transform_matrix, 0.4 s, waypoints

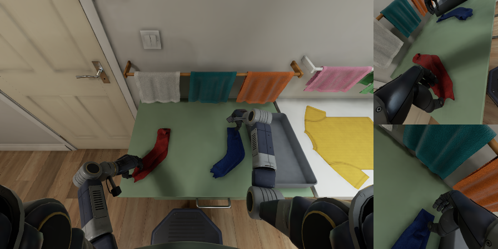R 579 -262 878, 0 0 -100, 100 5 0, 37, tips 15 21 124, 21 73 125, 4 73 125, -13 73 122, -28 76 109. L 337 246 832, 1 0 -100, -75 67 -1, 39, tips 14 -20 124, 21 -74 125, 4 -74 125, -12 -74 122, -28 -76 110. Base. Head 0 55. Camera 105 0 1559, 57 0 -82, 0 -100 0
right matrix: -0.052 0.999 0.000 0.579 0.999 0.052 0.001 -0.262 0.001 0.000 -1.000 0.878; gripper: 0.037; thumb: 0.015 0.021 0.124; index: 0.021 0.073 0.125; middle: 0.004 0.073 0.125; ring: -0.013 0.073 0.122; little: -0.028 0.076 0.109
left matrix: -0.665 -0.746 0.006 0.337 -0.746 0.665 -0.003 0.246 -0.002 -0.006 -1.000 0.832; gripper: 0.039; thumb: 0.014 -0.020 0.124; index: 0.021 -0.074 0.125; middle: 0.004 -0.074 0.125; ring: -0.012 -0.074 0.122; little: -0.028 -0.076 0.110
base: 0.000 0.000 0.000
head: 0.000 0.961

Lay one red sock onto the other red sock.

right matrix: -0.053 0.999 0.000 0.579 0.999 0.053 0.001 -0.262 0.001 0.000 -1.000 0.878; index: 0.021 0.072 0.125; little: -0.028 0.075 0.109
left matrix: -0.667 -0.744 0.023 0.337 -0.745 0.667 -0.016 0.242 -0.003 -0.028 -1.000 0.817; gripper: 0.040; thumb: 0.015 -0.020 0.124; middle: 0.004 -0.075 0.125
